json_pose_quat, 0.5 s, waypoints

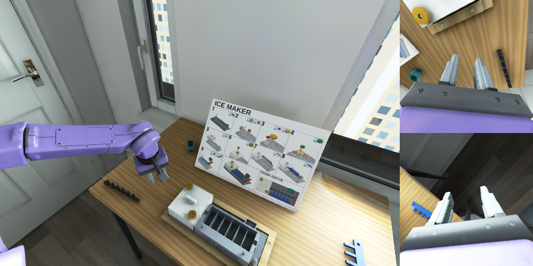R 308 -549 232, 23 -29 -93, -78 -62 0, 56. L 475 309 109, 17 3 -98, -68 72 -10, 33. Base. Camera 131 30 641, 73 27 -63, 34 -94 0
{"right": {"position": [0.308, -0.549, 0.232], "rotation": [0.084, 0.884, -0.427, 0.172], "gripper": 0.056}, "left": {"position": [0.475, 0.309, 0.109], "rotation": [0.087, -0.371, 0.924, -0.019], "gripper": 0.033}, "base": [0.000, 0.000, 0.000]}

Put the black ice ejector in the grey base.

{"left": {"position": [0.433, 0.457, 0.066], "rotation": [0.005, -0.655, 0.756, -0.001]}}
